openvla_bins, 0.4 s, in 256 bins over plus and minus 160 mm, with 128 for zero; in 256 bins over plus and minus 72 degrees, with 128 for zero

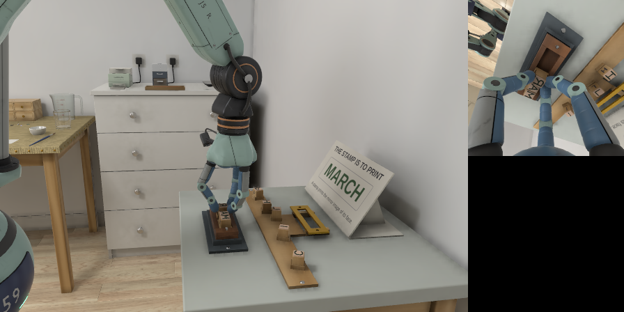R -9 97 714, -5 96 29, 99 0 16, 10, tips 0 -27 146, 5 2 146, -5 2 146. Base. Camera 351, 2 -96 -28

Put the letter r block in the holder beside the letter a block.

128 135 129 128 128 128 21 128 128 128 128 128 128 128 128 128 128 128 128
